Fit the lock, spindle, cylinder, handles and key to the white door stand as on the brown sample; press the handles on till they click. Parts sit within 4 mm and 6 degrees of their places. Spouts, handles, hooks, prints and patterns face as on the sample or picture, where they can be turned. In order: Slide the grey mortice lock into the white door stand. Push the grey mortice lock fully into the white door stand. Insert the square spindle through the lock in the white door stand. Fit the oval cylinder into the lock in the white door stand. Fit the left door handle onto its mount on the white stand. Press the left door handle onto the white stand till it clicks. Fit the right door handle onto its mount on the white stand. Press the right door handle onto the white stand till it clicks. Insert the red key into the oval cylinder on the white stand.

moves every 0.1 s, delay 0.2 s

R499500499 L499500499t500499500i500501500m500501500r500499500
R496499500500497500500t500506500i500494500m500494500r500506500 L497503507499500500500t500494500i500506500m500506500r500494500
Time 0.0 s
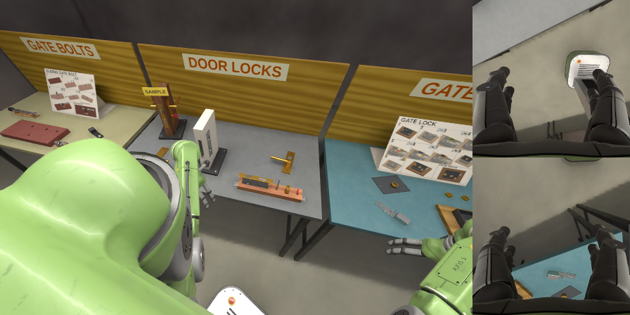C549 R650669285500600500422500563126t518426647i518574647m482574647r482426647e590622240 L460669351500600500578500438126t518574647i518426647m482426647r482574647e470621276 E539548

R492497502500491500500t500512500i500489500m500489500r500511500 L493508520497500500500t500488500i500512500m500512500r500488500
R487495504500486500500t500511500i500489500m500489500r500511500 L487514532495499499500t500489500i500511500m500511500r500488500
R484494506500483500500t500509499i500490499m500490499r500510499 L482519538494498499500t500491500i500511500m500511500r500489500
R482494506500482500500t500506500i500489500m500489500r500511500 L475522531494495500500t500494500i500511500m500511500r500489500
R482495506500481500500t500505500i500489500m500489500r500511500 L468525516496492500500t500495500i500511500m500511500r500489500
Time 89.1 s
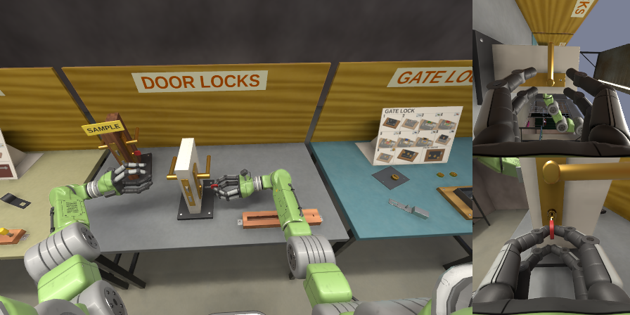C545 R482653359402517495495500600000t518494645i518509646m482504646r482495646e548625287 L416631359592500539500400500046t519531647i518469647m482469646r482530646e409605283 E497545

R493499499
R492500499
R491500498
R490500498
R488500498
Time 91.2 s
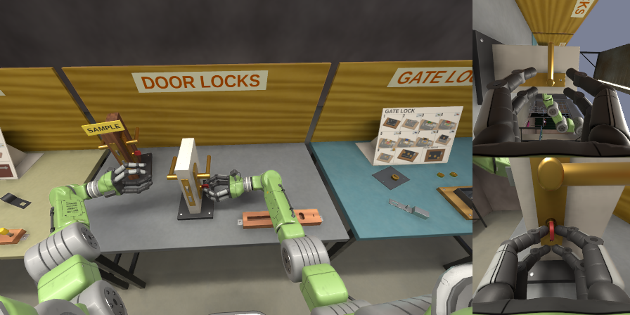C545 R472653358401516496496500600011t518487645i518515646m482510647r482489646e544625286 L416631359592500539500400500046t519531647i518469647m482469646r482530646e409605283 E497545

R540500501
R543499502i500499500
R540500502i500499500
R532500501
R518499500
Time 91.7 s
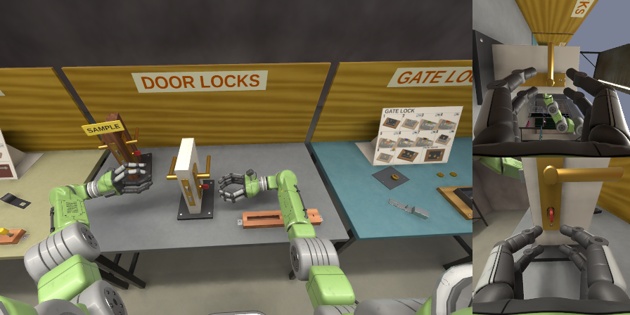C545 R489653359401516497496500600026t518479646i518521647m482521647r482479646e550625286 L416631359592500539500400500046t519531647i518469647m482469646r482530646e409605283 E497545

R506500499
R501500499
hold
hold
hold
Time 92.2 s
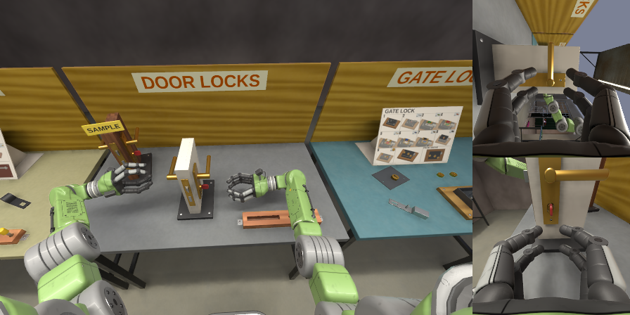C545 R496653359401516496496500600026t518479646i518521647m482521647r482479646e553624287 L416631359592500539500400500046t519531647i518469647m482469646r482530646e409605283 E497545

hold
hold
hold
hold
hold
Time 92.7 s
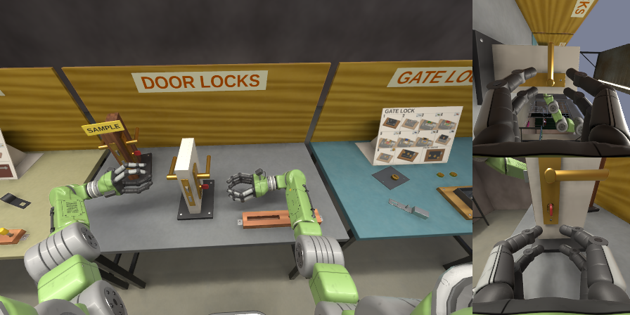C545 R496653359401516496496500600026t518479646i518521647m482521647r482479646e553624287 L416631359592500539500400500046t519531647i518469647m482469646r482530646e409605283 E497545

done
